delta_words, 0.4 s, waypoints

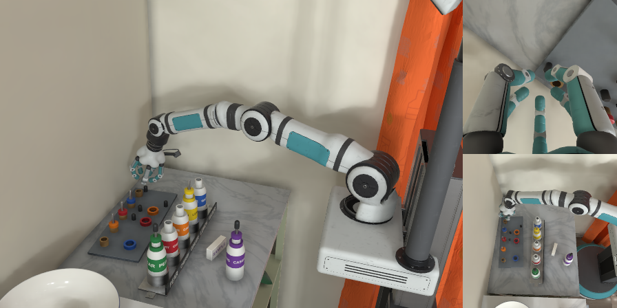R -294 916 1546, -30 93 19, -54 0 -84, 37, tips 0 -27 146, 25 -8 147, 16 22 146, -16 22 147, -26 -8 146. Base. Camera 995, 2 46 89, 100 -4 0

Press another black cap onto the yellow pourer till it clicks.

R right 1 down 42 tipaway 0 close 14t500506501i492503500m495494500r505493500l506502500 B500500500
